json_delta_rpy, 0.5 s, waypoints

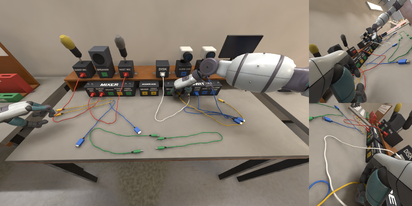R 764 -162 25, 15 -2 -99, 19 98 0, 0, tips 25 44 132, 27 70 135, 8 54 88. L 550 510 67, 32 -39 -86, -54 68 -50, 9, tips 24 -37 133, 26 -79 136, 8 -54 93. Base. Head 0 45. Camera 247 0 479, 71 0 -71, 0 -100 0

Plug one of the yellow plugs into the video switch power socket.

{"right": {"position": {"x": -1.3, "y": 0.3, "z": 3.3}, "rotation": {"roll": 0.0, "pitch": 0.3, "yaw": 0.3}, "grip": 0.07, "thumb": {"thumb_x": -0.7, "thumb_y": -6.4, "thumb_z": 0.9}, "index": {"index_x": -1.3, "index_y": 9.4, "index_z": 0.4}, "middle": {"middle_x": 0.0, "middle_y": 0.6, "middle_z": 6.1}}, "left": {"position": {"x": 0.1, "y": 0.2, "z": -0.2}, "thumb": {"thumb_x": 0.0, "thumb_y": 0.4, "thumb_z": 0.2}, "index": {"index_x": -0.5, "index_y": 0.0, "index_z": 0.0}, "middle": {"middle_x": -0.3, "middle_y": -0.2, "middle_z": -0.7}}, "base": {"forward": -0.4, "left": 0.1, "turn_left": 0.0}}
